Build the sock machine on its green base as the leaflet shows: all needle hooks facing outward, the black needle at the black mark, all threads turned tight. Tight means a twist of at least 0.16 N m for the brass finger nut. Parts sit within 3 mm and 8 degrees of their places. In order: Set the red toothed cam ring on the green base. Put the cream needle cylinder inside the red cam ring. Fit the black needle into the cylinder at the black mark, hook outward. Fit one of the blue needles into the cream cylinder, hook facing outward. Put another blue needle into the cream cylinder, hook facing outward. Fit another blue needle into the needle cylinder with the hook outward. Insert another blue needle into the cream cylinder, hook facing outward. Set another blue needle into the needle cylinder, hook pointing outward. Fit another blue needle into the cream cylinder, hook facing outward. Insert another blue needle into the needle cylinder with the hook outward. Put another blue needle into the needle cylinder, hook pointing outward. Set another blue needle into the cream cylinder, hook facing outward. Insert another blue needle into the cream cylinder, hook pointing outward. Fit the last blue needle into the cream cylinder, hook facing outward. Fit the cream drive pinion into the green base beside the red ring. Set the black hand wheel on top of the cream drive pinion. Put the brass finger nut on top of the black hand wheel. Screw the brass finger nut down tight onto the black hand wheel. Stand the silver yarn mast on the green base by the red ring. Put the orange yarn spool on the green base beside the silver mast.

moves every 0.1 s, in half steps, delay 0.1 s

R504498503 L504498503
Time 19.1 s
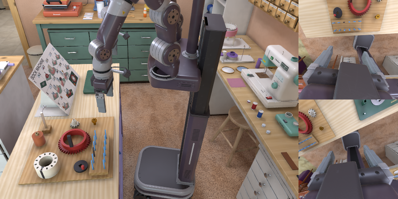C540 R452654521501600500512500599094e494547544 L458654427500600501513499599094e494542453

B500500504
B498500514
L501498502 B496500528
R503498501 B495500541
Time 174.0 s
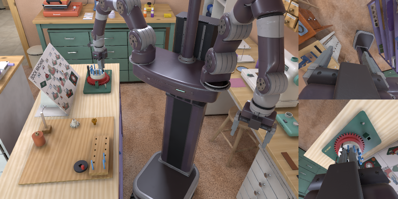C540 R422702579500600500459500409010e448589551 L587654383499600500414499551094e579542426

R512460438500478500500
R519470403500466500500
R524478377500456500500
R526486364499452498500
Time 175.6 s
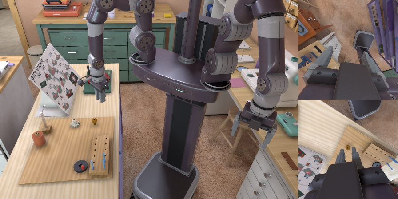C540 R441694479499600502575501434024e454569487 L587654383499600500414499551094e579542426

R529508361497454499500
R528508363497452499500
R530510362496452497500
R531512364496452497500
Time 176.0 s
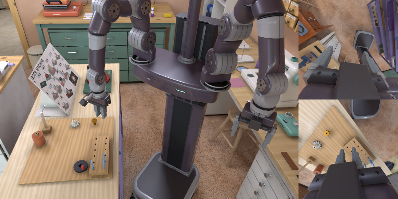C540 R446696450499600502593501463024e459572468 L587654382499600500414499551094e579542426

R527514366495452498500
R526520369495452498500
R525526376497456499500
R521532403497464499500
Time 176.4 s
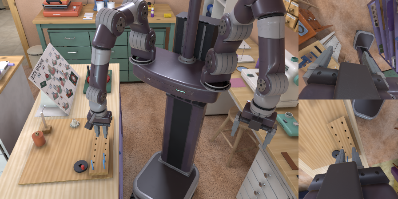C540 R452699422500600501600500496024e465580452 L587654382499600500414499551094e579542426

R514536433497476499500
R506534468497488499500
R502528490
hold
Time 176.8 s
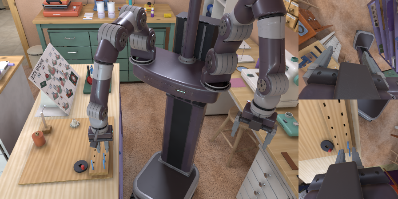C540 R454707410500600501599500511024e467590443 L587654382499600500414499552094e579542426

R499504503
hold
hold
hold
hold
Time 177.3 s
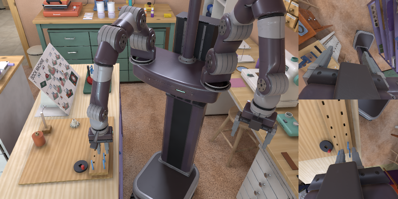C540 R454708410500600501599500511024e467591443 L587654382499600500414499551094e579542426

hold
R499498503
hold
R500498504
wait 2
R499502503
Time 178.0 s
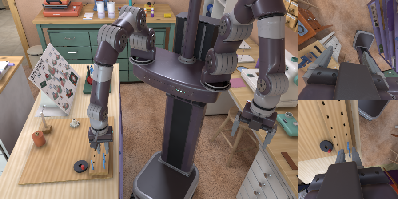C540 R454708410500600501599500511024e467591443 L587654382499600500414499551094e579542426

R499518503
R499532503
R499534503
R499528503
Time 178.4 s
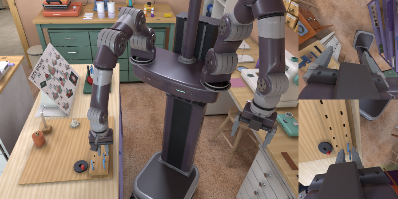C540 R454712410500600501599500511024e467594442 L587654382499600500414499551094e579542426

R501514502
R502504504498498501476
hold
hold
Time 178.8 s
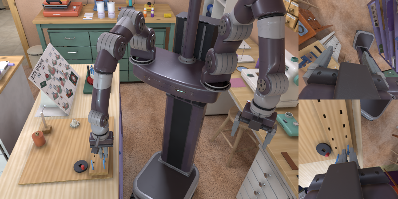C540 R454715410500600500599500512004e466598441 L587654382499600500414499551094e579542426

hold
R499496503
R499488503
R499478503
R501464502
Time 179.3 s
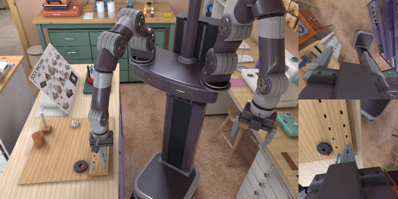C540 R454714410500600500599500512004e466597441 L587654382499600500414499551094e579542426

R499452507500502500500
R495448530500506500500
R487450560501510497500
R480454595501516497500
